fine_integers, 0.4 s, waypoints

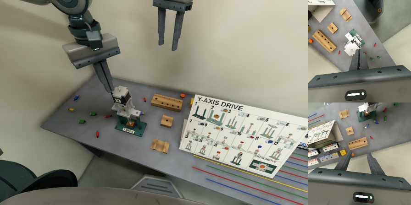R 625 32 1187, -1 0 -100, 57 82 0, 60. L 415 224 1107, 0 0 -100, -77 64 0, 3. Base. Head 9 50. Camera 131 14 1397, 63 10 -77, 15 -99 0
62463,3173,118737,-9377,-29902,-34,6009,41522,22370,110706,13382,-28378,-35,308,0,0,0,1514,8721

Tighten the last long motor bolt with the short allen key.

62457,3165,118747,-9379,-29906,-37,6009,41563,22371,110217,16927,-26404,-44,44,3,4,-1,1513,8697
